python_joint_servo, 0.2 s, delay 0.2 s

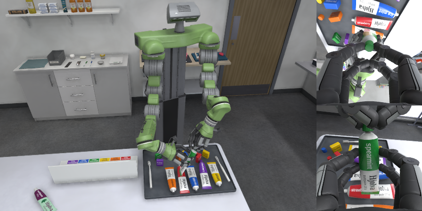R joints 30 -2 56 50 110 -126 46, 569 -220 149, 36 82 -45, 93 -34 13, 31, tips 19 -24 146, 18 23 145, -18 25 146, -18 -26 146. L joints -29 46 24 49 77 -135 -98, 571 -198 218, -6 -46 -89, 99 -15 1, 12, tips 19 14 146, 18 -14 146, -18 -4 143, -18 6 143. Torso joints 779. Base. Camera 1247 -691 1005, -77 34 -55, 41 91 -1
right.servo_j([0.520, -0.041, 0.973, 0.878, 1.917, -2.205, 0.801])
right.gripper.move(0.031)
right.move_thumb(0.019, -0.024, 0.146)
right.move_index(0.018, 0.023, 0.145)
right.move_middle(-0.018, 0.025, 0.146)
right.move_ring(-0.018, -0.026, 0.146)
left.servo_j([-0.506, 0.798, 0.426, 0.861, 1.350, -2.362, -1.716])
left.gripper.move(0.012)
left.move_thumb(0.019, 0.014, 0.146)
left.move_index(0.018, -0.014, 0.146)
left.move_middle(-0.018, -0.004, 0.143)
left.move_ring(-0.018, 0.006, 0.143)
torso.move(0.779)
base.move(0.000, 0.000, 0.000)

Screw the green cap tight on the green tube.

right.servo_j([0.511, 0.026, 0.965, 0.799, 1.961, -2.284, 0.838])
right.gripper.move(0.016)
right.move_thumb(0.019, -0.012, 0.142)
right.move_index(0.019, 0.008, 0.141)
right.move_middle(-0.018, 0.006, 0.140)
right.move_ring(-0.017, -0.008, 0.141)
left.servo_j([-0.511, 0.753, 0.364, 1.039, 1.419, -2.463, -2.502])
left.gripper.move(0.001)
left.move_thumb(0.019, -0.004, 0.138)
left.move_index(0.018, 0.012, 0.133)
left.move_middle(-0.018, 0.012, 0.134)
left.move_ring(-0.018, -0.009, 0.135)
